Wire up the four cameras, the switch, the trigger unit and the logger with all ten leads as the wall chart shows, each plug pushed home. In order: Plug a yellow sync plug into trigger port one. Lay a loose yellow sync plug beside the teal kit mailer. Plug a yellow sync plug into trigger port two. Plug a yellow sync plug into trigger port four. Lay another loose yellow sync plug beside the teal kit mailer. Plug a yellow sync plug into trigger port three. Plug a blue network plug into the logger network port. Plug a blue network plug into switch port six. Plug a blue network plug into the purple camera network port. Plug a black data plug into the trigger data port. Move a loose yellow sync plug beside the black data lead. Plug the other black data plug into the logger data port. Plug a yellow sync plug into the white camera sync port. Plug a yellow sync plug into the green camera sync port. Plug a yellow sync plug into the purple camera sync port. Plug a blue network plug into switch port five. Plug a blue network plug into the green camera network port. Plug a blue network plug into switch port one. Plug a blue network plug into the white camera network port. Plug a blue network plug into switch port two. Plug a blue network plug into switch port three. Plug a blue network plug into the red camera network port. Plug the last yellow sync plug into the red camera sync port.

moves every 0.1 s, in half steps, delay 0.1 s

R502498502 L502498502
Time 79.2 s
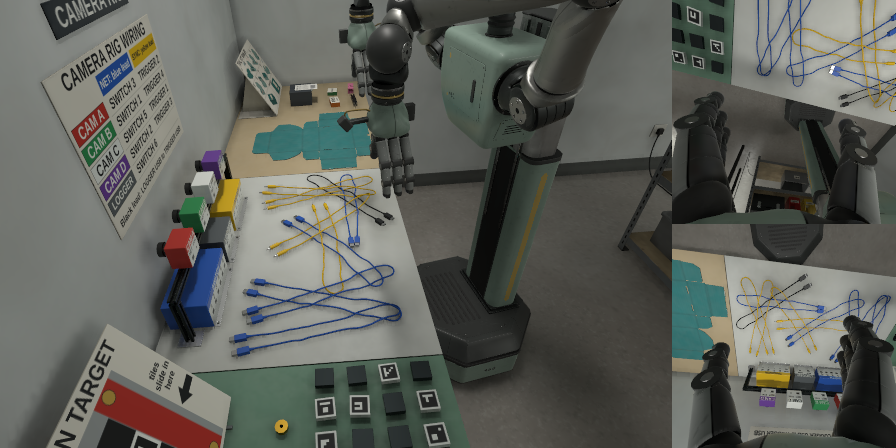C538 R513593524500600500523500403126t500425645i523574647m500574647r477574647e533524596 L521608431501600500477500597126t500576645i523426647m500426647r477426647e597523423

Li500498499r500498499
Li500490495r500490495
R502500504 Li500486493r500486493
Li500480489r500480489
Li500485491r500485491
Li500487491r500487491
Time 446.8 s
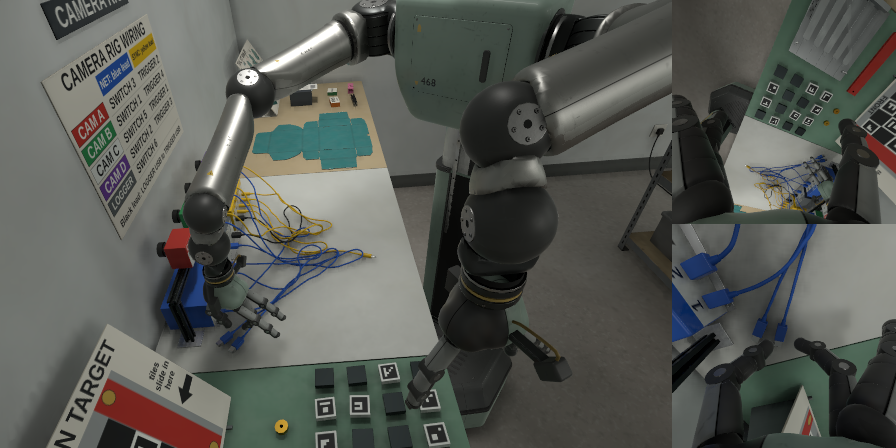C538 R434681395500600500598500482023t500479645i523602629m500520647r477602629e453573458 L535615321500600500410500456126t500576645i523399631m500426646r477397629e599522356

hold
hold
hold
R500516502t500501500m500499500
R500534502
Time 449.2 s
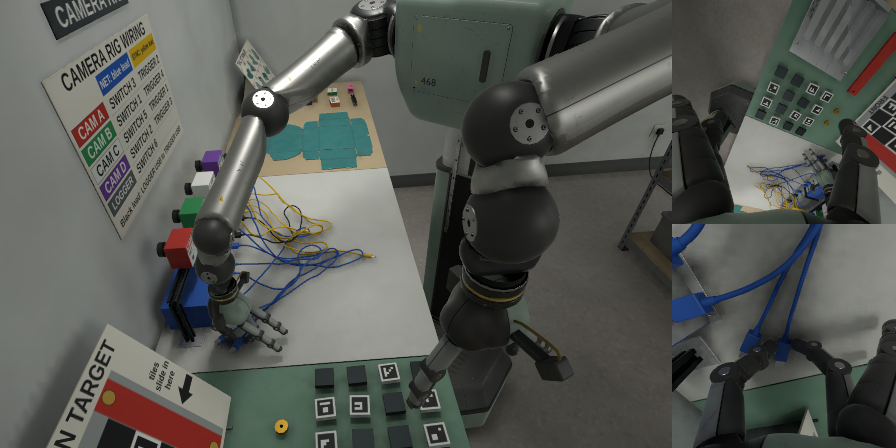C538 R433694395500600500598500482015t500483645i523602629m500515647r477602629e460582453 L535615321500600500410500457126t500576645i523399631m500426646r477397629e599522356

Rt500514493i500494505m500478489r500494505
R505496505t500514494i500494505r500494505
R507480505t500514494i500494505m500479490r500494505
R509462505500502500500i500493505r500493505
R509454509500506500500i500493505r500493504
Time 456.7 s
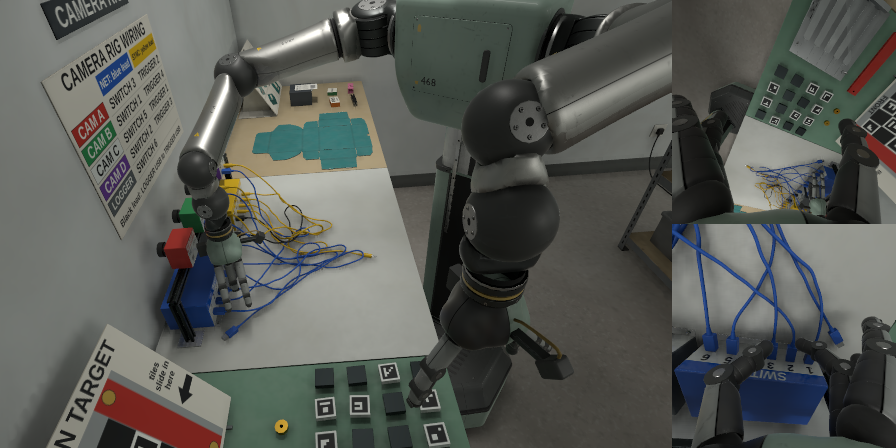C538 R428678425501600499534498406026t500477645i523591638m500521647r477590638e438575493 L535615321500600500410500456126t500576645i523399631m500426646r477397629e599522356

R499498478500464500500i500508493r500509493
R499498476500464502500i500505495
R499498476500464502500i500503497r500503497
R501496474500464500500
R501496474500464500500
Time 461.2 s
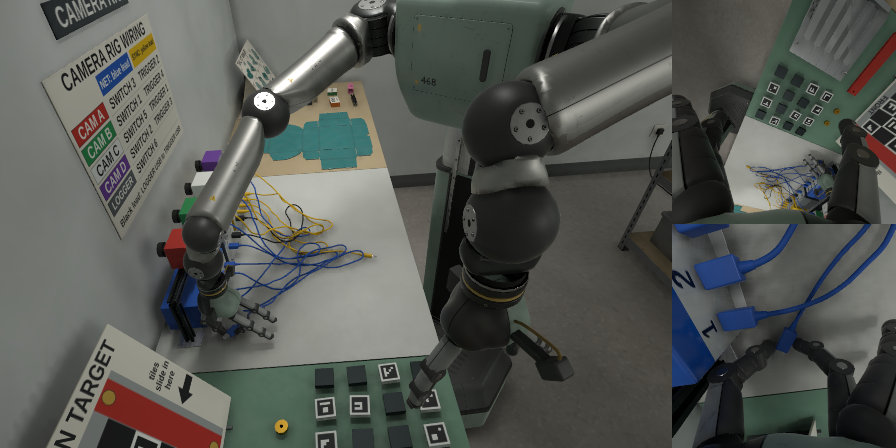C538 R426694400499600504600501494018t500481645i523602629m500517647r477603629e460583453 L535615321500600500410500457126t500576645i523399631m500426646r477397629e599521356

Rt500508497i500497502m500487495r500497502
Rt500512495i500495504m500480491r500494505
R506496503t500513494i500494505m500481491r500494505
R516492496t500514495i500494505m500481492r500494505
R525490489498500500500i500494505r500494505
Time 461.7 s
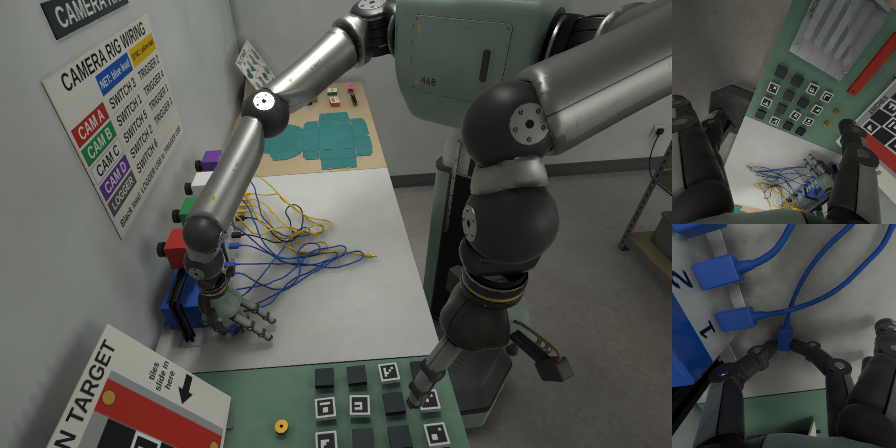C538 R427694400499600504600501494011t500484644i523597633m500513645r477597634e460583453 L535615321500600500410500457126t500576645i523399631m500426646r477397629e599521356

R530492484496500500500i500493504r500493505
R530496484494500499500i500493504m500480491r500493505
R525500489t500512495i500493504
R518504496498500500500
R512502497i500495503
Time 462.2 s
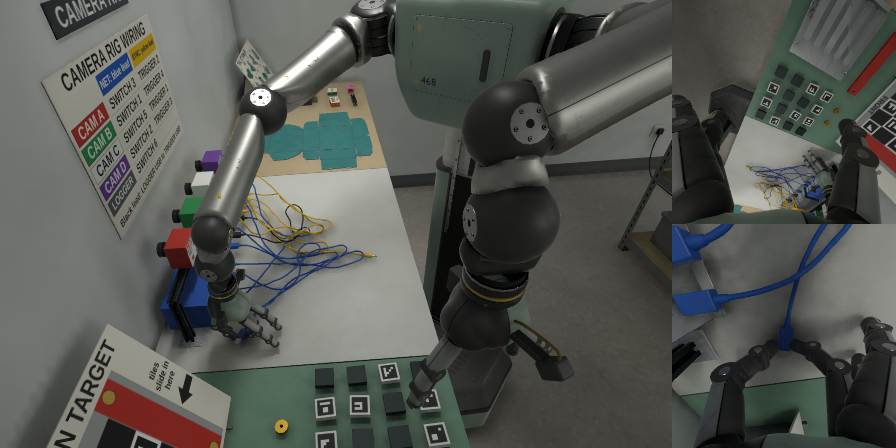C538 R433693396500600501600500494011t500485644i523587640m500514646r477588640e459582454 L535615321500600500410500457126t500576645i523399631m500426646r477397629e599521356

Rt500509496i500497502m500485494
Rt500503499i500501500m500495498
Rt500499500i500503498m500501500r500501500
hold
Rt500499500
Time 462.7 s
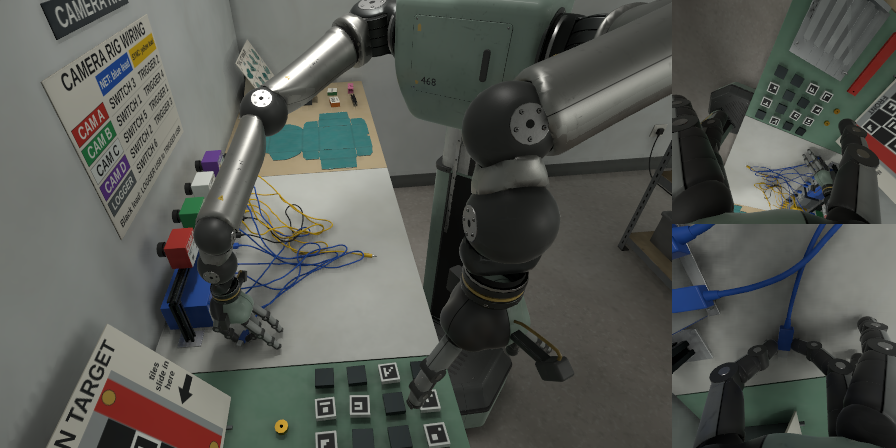C538 R434694395500600500600500494014t500484644i523586641m500516646r477589640e459582454 L535615321500600500410500456126t500576645i523399631m500426646r477397629e599521356

Rt500499500m500500499
Rt500497500m500502500
Rm500503500
Rm500502500
Rt500498500i500506496r500505497
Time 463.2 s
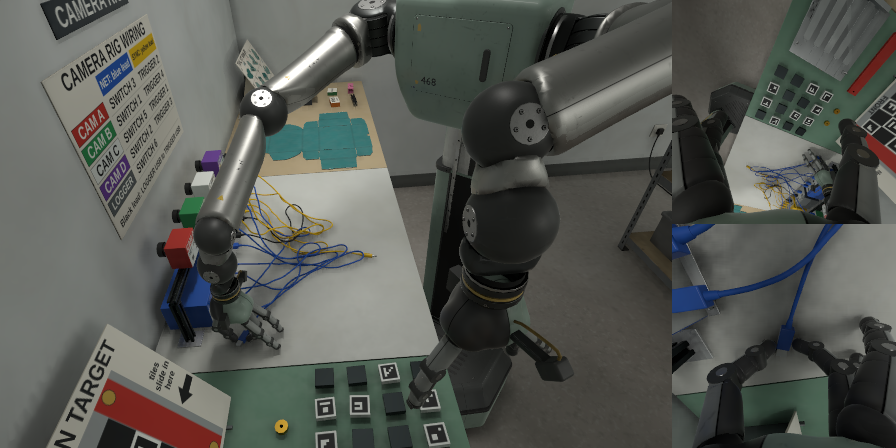C538 R434694395500600500600500494019t500481644i523587640m500518646r477587641e459582454 L535615321500600500410500457126t500576645i523399631m500426646r477397629e599521356

R503498506i500511493m500501500r500511492
R506500513i500511493r500509493
R506500519i500509494m500501501
R506498517t500499501i500505496m500501501r500506495
R503498510r500506495
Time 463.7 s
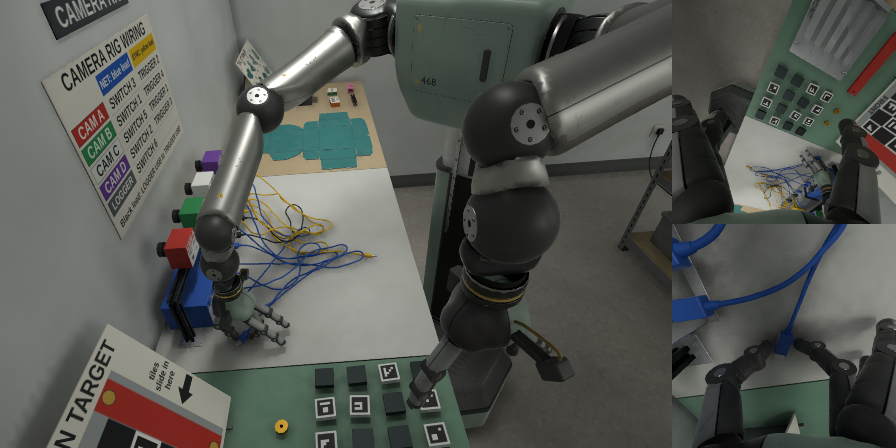C538 R435694397499600500600501494022t500480644i523600631m500519646r477596634e457582456 L535615321500600500410500457126t500576645i523399631m500426646r477397629e599521356

Ri500501499
Rt500499500
hold
Rt500498500
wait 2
R503500510500506500500
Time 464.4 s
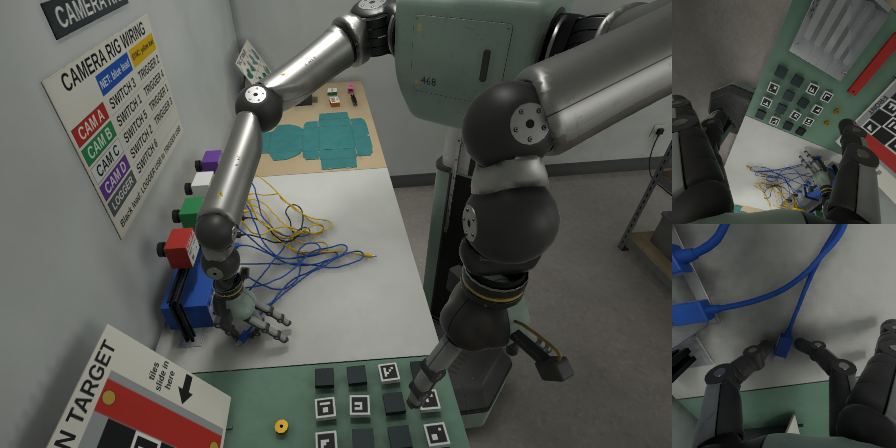C538 R435694398500600500600500494024t500478645i523602630m500520647r477602630e456581457 L535615321500600500410500457126t500576645i523399631m500426646r477397629e599521356

R506500513500510500500t500501500i500501499m500498500r500501499
R505500511500508500500t500505500m500495500
Rm500495500
Rt500505500m500495500
R502500504t500505500m500495500
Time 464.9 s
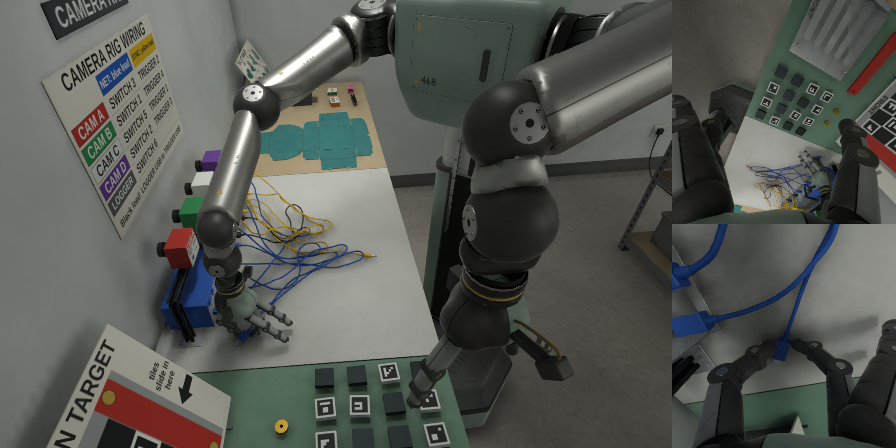C538 R436694399499600500599501489017t500481645i523602629m500516647r477602629e455581459 L535615321500600500410500457126t500576645i523399631m500426646r477397629e599521356

Rt500502499m500496498
Rt500507497i500497503m500488495r500496503
Rt500512495i500494505m500481491r500494505
R502496504t500514494i500494505m500479490r500494505
R504480503i500494505r500494505
